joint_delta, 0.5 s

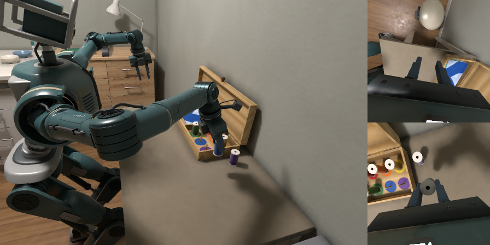R joints 118 55 -113 95 -87 74 -141, 545 -312 925, 34 -1 -94, 0 -100 1, 32. L joints 131 70 -110 121 104 -93 -41, 386 301 968, 17 0 -98, 98 0 17, 36. Torso joints 263. Base. Camera 230 -833 1354, 29 81 -51, 95 -30 5

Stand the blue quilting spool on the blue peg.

R481388522503503495606494 L500500500499501500500500 B500500500
